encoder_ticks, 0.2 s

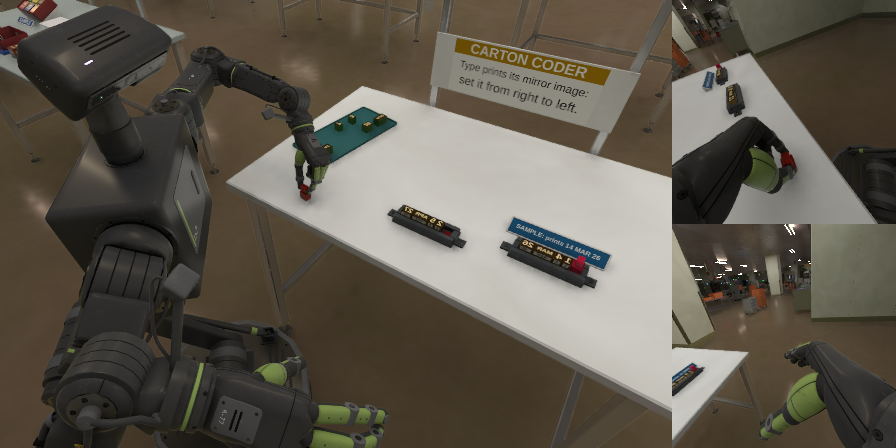R joints -31 61 89 138 79 -86 75, 318 -425 265, 63 37 -68, 65 -73 20, 96, tips 15 -12 123, 21 106 124, 4 106 125, -13 107 122, -28 104 102. L joints 88 84 -94 128 113 -51 -8, 317 207 39, -29 -25 -93, -65 76 0, 5, tips 15 -33 124, 15 -62 125, 6 -44 67, -10 -40 59, -21 -40 54. Torso joints 334. Base. Camera 309 -611 705, 7 71 -70, 99 -13 -3
1692,2746,3057,3618,2949,1068,2903,96,15,-12,123,21,106,124,4,106,125,-13,107,122,-28,104,102,3049,3005,978,3506,3337,1470,1954,5,15,-33,124,15,-62,125,6,-44,67,-10,-40,59,-21,-40,54,334,0,0,2048

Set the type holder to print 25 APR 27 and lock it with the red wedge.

1690,2738,3052,3622,2944,1073,2900,96,15,-12,123,21,106,124,4,106,125,-13,107,122,-28,104,102,3069,2995,992,3504,3338,1455,1988,0,21,-72,103,24,-21,102,6,-44,64,-10,-41,56,-21,-41,52,338,0,0,2048
